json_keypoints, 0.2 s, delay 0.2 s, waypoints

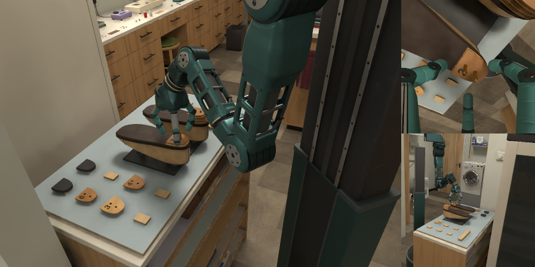R 196 -328 148, 1 0 -100, -76 65 0, 73, tips 0 -45 152, 38 22 152, -39 22 152. Base. Camera 351 427 664, -24 -79 -57, -94 33 -5
{"arm": {"points": [195.1, -328.1, 268.4, 231.0, -358.1, 148.6, 160.5, -298.0, 148.3], "thumb": [0.0, -45.0, 152.2], "index": [38.5, 22.2, 151.8], "middle": [-38.5, 22.2, 152.1]}, "base": [0.0, 0.0, 0.000]}

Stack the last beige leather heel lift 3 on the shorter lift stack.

{"arm": {"points": [268.8, -294.5, 286.8, 307.5, -322.0, 167.0, 231.3, -266.8, 166.6], "thumb": [0.0, -45.2, 152.2], "index": [39.1, 23.1, 151.8], "middle": [-39.0, 22.9, 152.1]}}
